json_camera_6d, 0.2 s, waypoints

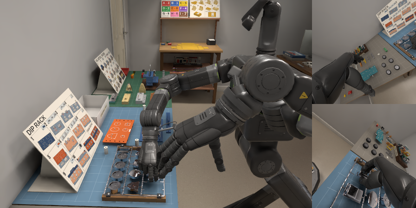R -9 277 927, 0 91 42, -3 42 -91, 8, tips 15 35 124, 24 58 125, 7 58 126, -10 43 56, -22 42 50. L 73 125 490, -1 91 42, 100 2 -3, 96, tips 15 12 123, 21 -106 124, 4 -106 125, -13 -107 122, -28 -104 102. Base. Camera 687, 0 -91 -42
{"right": {"position": [-0.009, 0.277, 0.927], "rotation": [0.999, 0.015, -0.029, -0.032, 0.415, -0.909], "gripper": 0.008, "thumb": [0.015, 0.035, 0.124], "index": [0.024, 0.058, 0.125], "middle": [0.007, 0.058, 0.126], "ring": [-0.010, 0.043, 0.056], "little": [-0.022, 0.042, 0.050]}, "left": {"position": [0.073, 0.125, 0.490], "rotation": [0.033, -0.417, 0.908, 0.999, 0.018, -0.027], "gripper": 0.096, "thumb": [0.015, 0.012, 0.123], "index": [0.021, -0.106, 0.124], "middle": [0.004, -0.106, 0.125], "ring": [-0.013, -0.107, 0.122], "little": [-0.028, -0.104, 0.102]}, "base": [0.000, 0.000, 0.000]}

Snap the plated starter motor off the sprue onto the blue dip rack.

{"right": {"position": [-0.016, 0.264, 0.926], "rotation": [0.999, 0.022, -0.045, -0.050, 0.416, -0.908], "gripper": 0.000, "thumb": [0.018, 0.060, 0.114], "index": [0.022, 0.046, 0.120], "middle": [0.006, 0.045, 0.119], "ring": [-0.010, 0.043, 0.055], "little": [-0.021, 0.041, 0.051]}, "left": {"position": [0.073, 0.125, 0.490], "rotation": [0.033, -0.417, 0.908, 0.999, 0.018, -0.027], "gripper": 0.096, "thumb": [0.015, 0.012, 0.123], "index": [0.021, -0.106, 0.124], "middle": [0.004, -0.106, 0.125], "ring": [-0.013, -0.107, 0.122], "little": [-0.028, -0.104, 0.102]}, "base": [0.000, 0.000, 0.000]}
